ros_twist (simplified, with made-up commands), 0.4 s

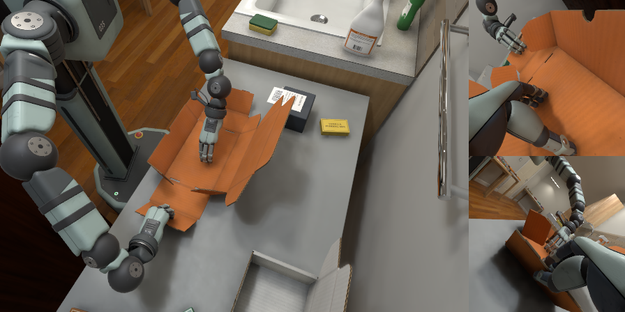R 369 -473 39, 5 46 -88, 11 88 47, 0, tips 13 33 104, 18 44 106, 3 43 103, -11 41 103. L 446 -221 14, 0 -1 -100, 16 99 -1, 80, tips 12 7 104, 18 -85 105, 3 -86 105, -10 -85 103. Base. Camera 593 -722 773, -7 53 -84, 99 13 0

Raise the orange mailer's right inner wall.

right_twist: {linear: {x: 0.002, y: 0.010, z: 0.011}, angular: {x: -0.09, y: 0.01, z: 0.02}}
right_gripper: {position: 0.000}
right_thumb: {thumb_x: 0.000, thumb_y: 0.000, thumb_z: 0.000}
right_index: {index_x: 0.000, index_y: 0.000, index_z: 0.000}
right_middle: {middle_x: -0.001, middle_y: 0.003, middle_z: 0.003}
right_ring: {ring_x: 0.000, ring_y: 0.000, ring_z: 0.000}
left_twist: {linear: {x: 0.000, y: 0.000, z: 0.000}, angular: {x: 0.00, y: 0.00, z: 0.00}}
left_gripper: {position: 0.078}
left_thumb: {thumb_x: 0.000, thumb_y: 0.000, thumb_z: 0.000}
left_index: {index_x: 0.000, index_y: 0.000, index_z: 0.000}
left_middle: {middle_x: 0.000, middle_y: 0.000, middle_z: 0.000}
left_ring: {ring_x: 0.000, ring_y: 0.000, ring_z: 0.000}
cmd_vel: {linear: {x: 0.000, y: 0.000}, angular: {z: 0.000}}
